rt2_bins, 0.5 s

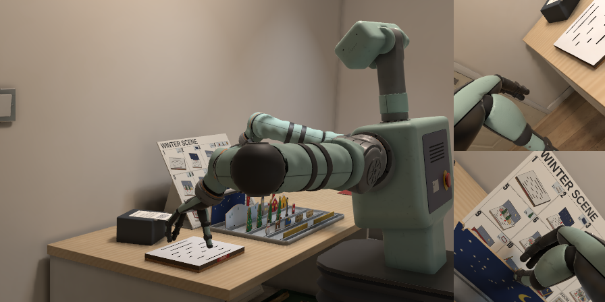R 671 -304 164, 5 0 -100, 100 -2 5, 13, tips 13 27 105, 18 53 106, 3 52 105. L 403 310 124, -1 0 -100, -100 0 1, 81, tips 13 10 103, 18 -89 104, 3 -90 105. Base. Camera -370 1470 508, 51 -85 -13, -86 -51 4

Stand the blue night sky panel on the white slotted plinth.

0 125 129 120 128 128 128 214 128 128 128 128 128 128 128 128 128 128 128 128 128 128 128 0 128 128 128 128 128 128 128 128 128 128 128 128
